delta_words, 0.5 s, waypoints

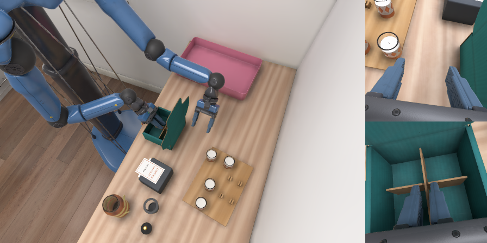R -172 1060 531, 58 77 -28, -44 0 -90, 16. L 28 993 482, -30 72 -62, -88 4 47, 66. Base. Camera 1123, -5 89 46, 100 6 0

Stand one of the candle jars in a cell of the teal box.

R right 6 up 90 near 13 tipaway 19 cw 22 tipright 7 open 49 L right 0 B500500500
